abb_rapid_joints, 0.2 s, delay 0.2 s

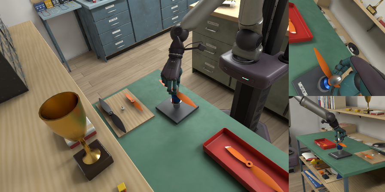R joints -6 14 -22 113 53 38 -83, 500 -20 131, -1 -1 -100, 87 50 -2, 32, tips 15 23 124, 24 70 125, 6 70 126, -10 40 66, -21 39 59. Torso joints 651. Camera 905 517 711, -31 -68 -67, -83 53 -15
MoveAbsJ [-5.7,14.0,-22.3,113.1,52.6,38.3,-82.9], vmax, fine, tool0;
g_MoveTo 31.6;
Set_thumb [14.8,23.3,124.4];
Set_index [23.6,70.0,125.4];
Set_middle [6.2,69.7,125.6];
Set_ring [-10.1,39.9,66.1];
Set_little [-21.3,39.3,59.4];
Set_torso [650.5];

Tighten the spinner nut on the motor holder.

MoveAbsJ [6.3,29.3,-13.8,91.1,42.6,77.9,-123.5], vmax, fine, tool0;
g_MoveTo 31.8;
Set_thumb [14.8,23.4,124.4];
Set_index [23.5,69.9,125.4];
Set_middle [6.4,70.4,125.6];
Set_ring [-10.4,40.3,65.7];
Set_little [-21.7,40.0,58.9];
